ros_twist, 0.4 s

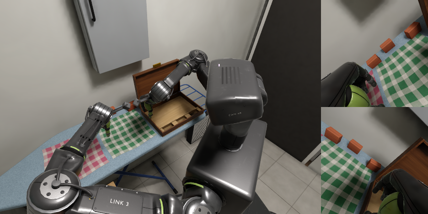R 422 -148 1002, 0 0 -100, 89 -45 0, 25, tips 15 19 125, 15 74 125, 6 44 74, -10 40 66, -22 39 60. L 522 42 1004, 1 2 -100, -90 44 0, 24, tips 15 -20 125, 15 -74 126, 6 -44 74, -10 -40 66, -22 -39 60. Base. Camera 36 372 1626, 38 -64 -67, -87 -50 -1

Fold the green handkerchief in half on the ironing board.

right_twist: {linear: {x: 0.096, y: -0.037, z: -0.105}, angular: {x: 0.00, y: 0.00, z: 0.00}}
right_gripper: {position: 0.025}
right_thumb: {thumb_x: 0.000, thumb_y: 0.000, thumb_z: 0.000}
right_index: {index_x: 0.000, index_y: 0.000, index_z: 0.000}
right_middle: {middle_x: 0.000, middle_y: 0.000, middle_z: 0.000}
right_ring: {ring_x: 0.000, ring_y: 0.000, ring_z: 0.000}
right_little: {little_x: 0.000, little_y: 0.000, little_z: 0.000}
left_twist: {linear: {x: 0.073, y: -0.033, z: -0.088}, angular: {x: 0.00, y: 0.00, z: 0.00}}
left_gripper: {position: 0.024}
left_thumb: {thumb_x: 0.000, thumb_y: 0.000, thumb_z: 0.000}
left_index: {index_x: 0.000, index_y: 0.000, index_z: 0.000}
left_middle: {middle_x: 0.000, middle_y: 0.000, middle_z: 0.000}
left_ring: {ring_x: 0.000, ring_y: 0.000, ring_z: 0.000}
left_little: {little_x: 0.000, little_y: 0.000, little_z: 0.000}
cmd_vel: {linear: {x: 0.000, y: 0.000}, angular: {z: 0.000}}
